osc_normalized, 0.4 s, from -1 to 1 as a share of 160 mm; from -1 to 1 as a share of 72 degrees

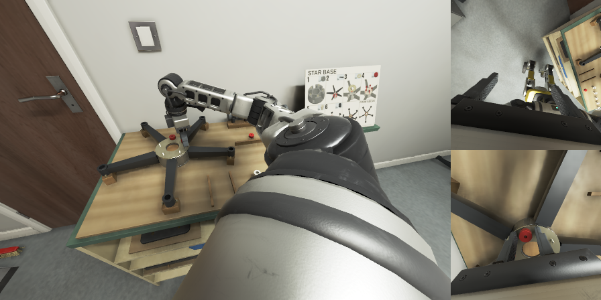R 458 -398 82, 0 0 -100, -81 58 0, 36. L 295 235 485, 0 0 -100, 0 -100 0, 110. Base. Head -60 42. Camera 82 -73 451, 37 -64 -67, -87 -50 0

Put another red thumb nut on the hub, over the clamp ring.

[-0.015, -0.017, 0.112, -0.001, 0.001, 0.018, 0.34, 0.000, 0.000, 0.000, 0.000, 0.000, 0.000, -1.00, 0.000, 0.000, 0.000, 0.000, 0.000]
